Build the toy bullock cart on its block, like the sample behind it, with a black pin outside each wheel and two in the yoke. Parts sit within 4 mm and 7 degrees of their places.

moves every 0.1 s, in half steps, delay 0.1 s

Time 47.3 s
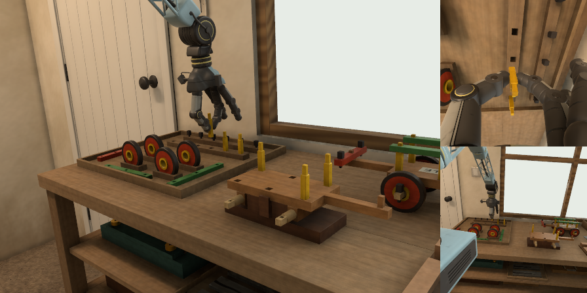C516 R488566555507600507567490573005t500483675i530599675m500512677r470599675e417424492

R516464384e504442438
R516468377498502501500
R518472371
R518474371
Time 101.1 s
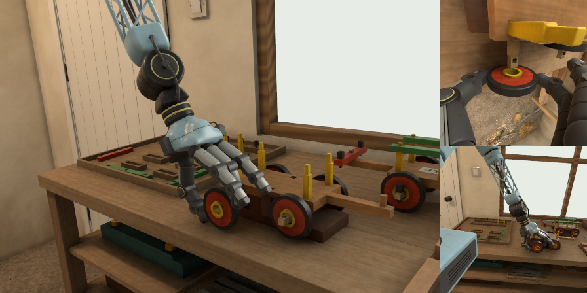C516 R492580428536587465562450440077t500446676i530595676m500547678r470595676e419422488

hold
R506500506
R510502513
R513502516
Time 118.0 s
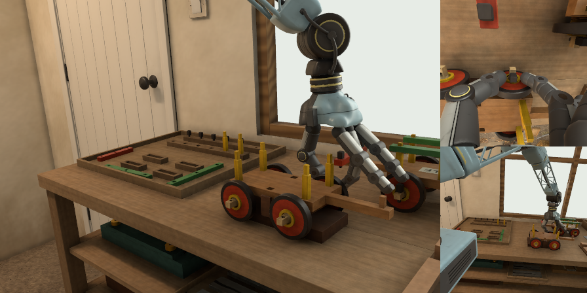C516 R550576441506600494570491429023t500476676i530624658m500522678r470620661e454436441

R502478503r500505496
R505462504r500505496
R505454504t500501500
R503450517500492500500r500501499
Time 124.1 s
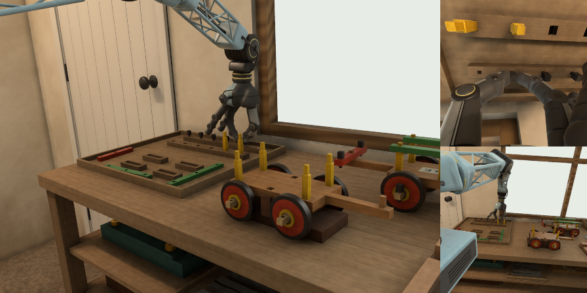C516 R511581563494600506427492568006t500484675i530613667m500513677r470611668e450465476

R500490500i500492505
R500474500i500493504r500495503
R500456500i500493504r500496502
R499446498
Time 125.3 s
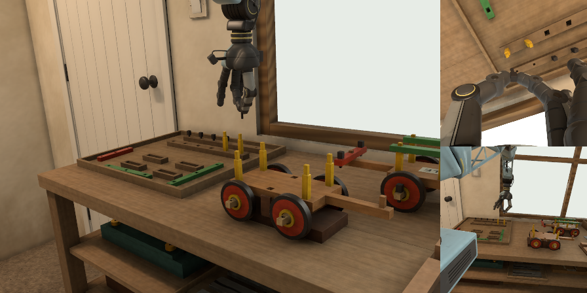C516 R512552540497600504470495595006t500484675i530595676m500513677r470600674e445434462

R506472387496564500500
R505478390496564500500
R505482390496564500500
R504484392496564500500e479454462
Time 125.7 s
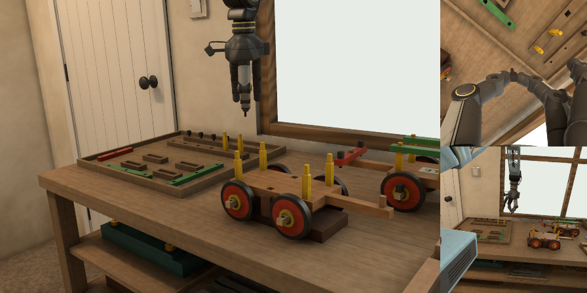C516 R513546516498600502516498599006t500484675i530595676m500513677r470595676e440418451

R504488395496564500500e478458464
R504490395496564500500e477462471
R505492394495564498500e477464476
R504494395496564497500
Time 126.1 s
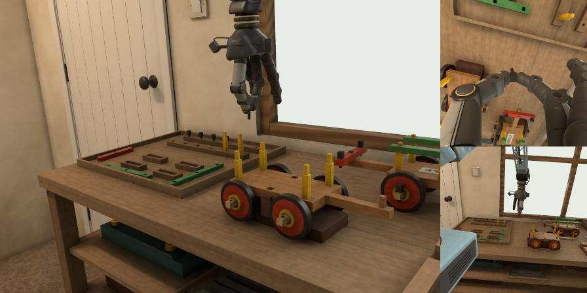C516 R514544494500600501560500580006t500484675i530595676m500513677r470595676e435409443

R504498395496562497500
R504500395498562497500
R505502394498564497500
R504504392498564497500
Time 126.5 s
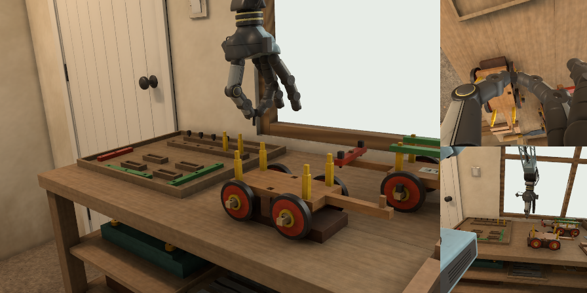C516 R515544472502600499589499545006t500484675i530595676m500513677r470595676e431402438

R504508392498564497500
R506512391498564497500
R505514390498564497500
R506518387500564496500
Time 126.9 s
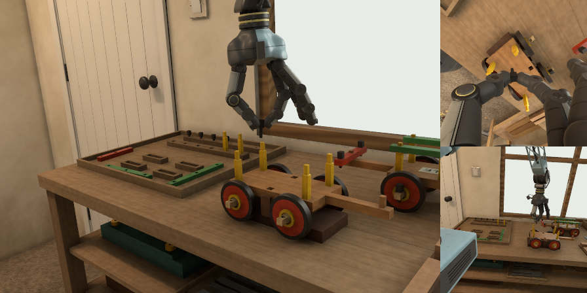C516 R516545449504600497600496499006t500484675i530595676m500513677r470595676e429400435

R504526383500562496500
R505534381500562496500
R502544389500560496500
R503554402499554494500
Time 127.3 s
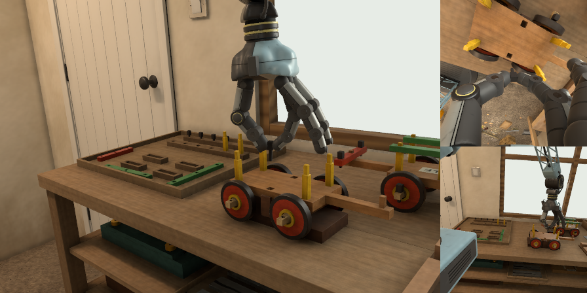C516 R517551425505600495589494455006t500484675i530595676m500513677r470595676e431401430

R504558425499544494500
R502560451500534496500
R501554472501520497500
R499544489499508498500
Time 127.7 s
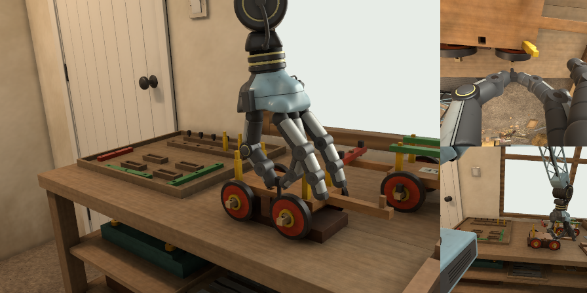C516 R518564411506600494571492430006t500484675i530595676m500513677r470595676e438407427

R499528498
hold
R500502500500500500500
hold
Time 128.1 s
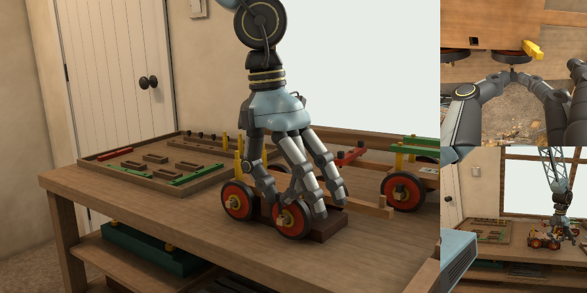C516 R518569410506600494570491429006t500484675i530595676m500513677r470595676e441411427

hold
R502500503
R505502504
R506504506
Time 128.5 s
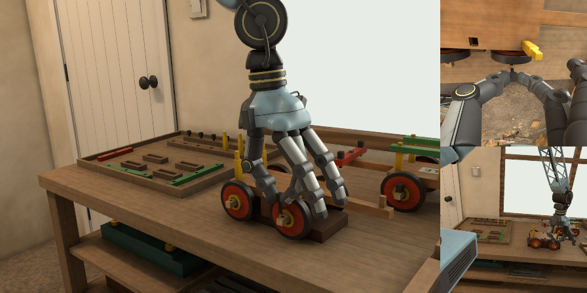C516 R518569410506600494570491429006t500484675i530595676m500513677r470595676e441411427

R507506508
R506508506
R504510503
R501512502
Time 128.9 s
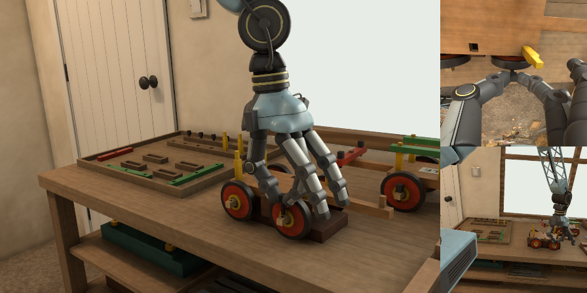C516 R519570411506600494570491429006t500484675i530595676m500513677r470595676e442412428

R500510500
R500510500
R500512500
R500512500
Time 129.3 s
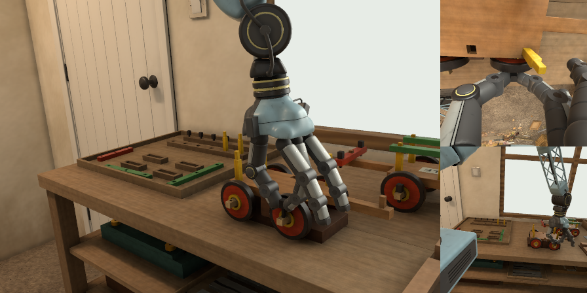C516 R519573411506600494570491429006t500484675i530595676m500513677r470595676e443414428

R500512500
R500510500
R500512500
R500510500
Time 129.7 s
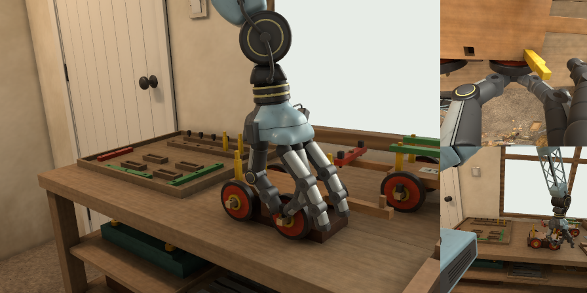C516 R519575411506600494570491429006t500484675i530595676m500513677r470595676e444415428

hold
hold
hold
Rt500509496m500487495
Rt500499500m500499500
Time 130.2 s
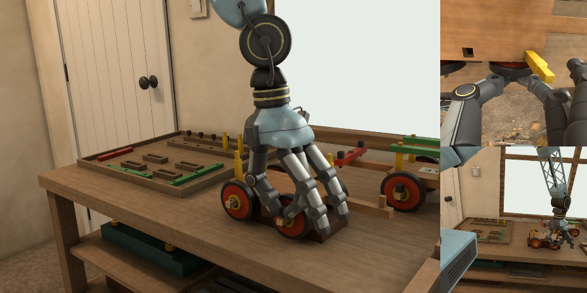C516 R519576411506600494570491429006t500484675i530595676m500513677r470595676e445416428

Rm500501500
hold
Rt500500499
Rt500499500m500500499
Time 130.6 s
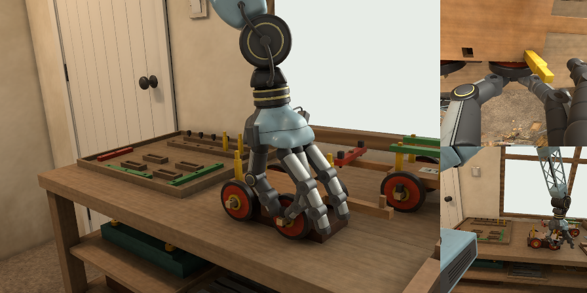C516 R520576411506600494570491429010t500482676i530595676m500515678r470595676e445416428

Rt500495500i500502499m500505500r500502499
Rt500494500i500515492m500507500r500515492
Ri500517491r500517491
Ri500516490m500502500r500516490
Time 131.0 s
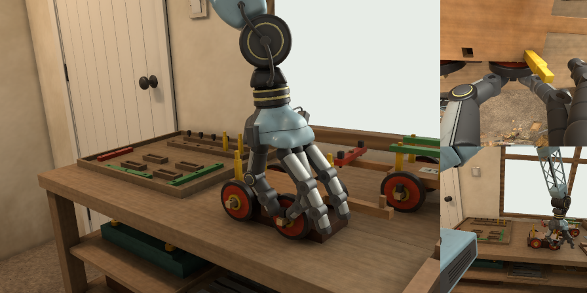C516 R520576411506600494570491429017t500479676i530599674m500519678r470599674e445416428

Rt500499500i500515489r500515489
Ri500513490r500513490
hold
Ri500505496
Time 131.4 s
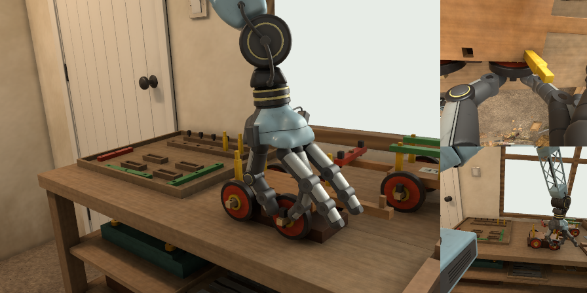C516 R519576411506600494570491429022t500476675i530620661m500521678r470620661e445416428

Rr500502498
R497492499
R496478497
R495464496
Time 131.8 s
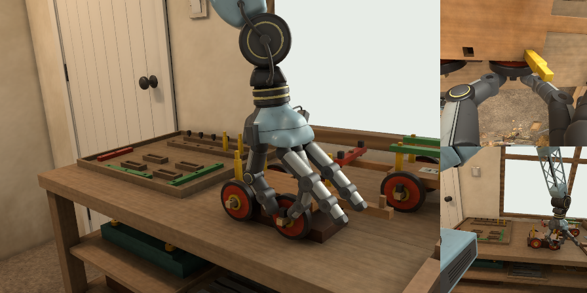C516 R519575411506600494570491429022t500476675i530624657m500521678r470624657e445416428

R494454494
R494446501
R491436512
R487434542499494503500
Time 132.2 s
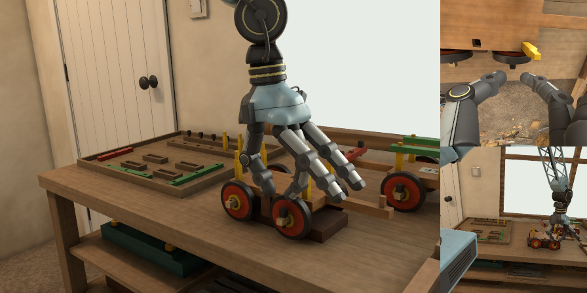C516 R518565411507600494570491429022t500476675i530624657m500521678r470625657e440410428

R484440578499482503500
R484454607499464503500
R484466619498448505500
R485480618499438507500e484490520
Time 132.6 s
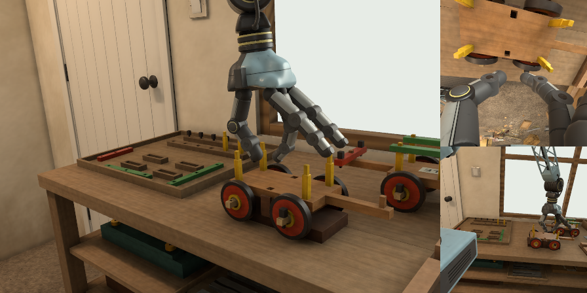C516 R515553428506600495582492443022t500476675i530624657m500521678r470625657e432402434

R486490615499434507500e492498514
R488494610499432507500
R489496607501434506500
R488500603501434506500
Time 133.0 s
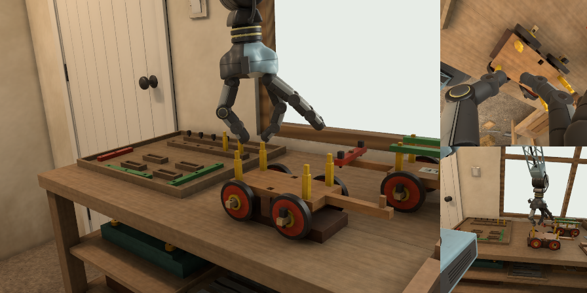C516 R512551452504600496599496488022t500476675i530624657m500521678r470625657e429400438

R491504599502434503500
R490504597502434503500
R490504597502434503500
R490506597502434503500
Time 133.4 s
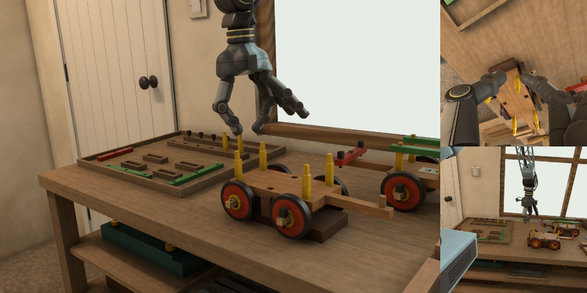C516 R510552472502600497593499535022t500476675i530624657m500521678r470625657e430403441

R491510594502434503500
R491510594502434503500
R491510594504434503500
R491510594504434503500
